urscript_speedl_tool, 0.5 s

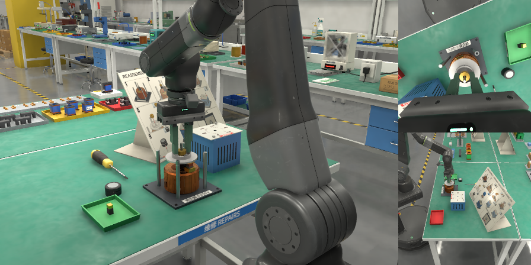R -43 350 903, 0 100 0, -91 0 -42, 24. Base. Camera 469, 0 32 95, 100 -1 0

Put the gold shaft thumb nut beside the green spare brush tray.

speedl(in_tool([0.000, 0.000, 0.001, 0.00, -0.02, 0.03]), a=5)
rq_move(165)
set_base([0.000, 0.000, 0.000])
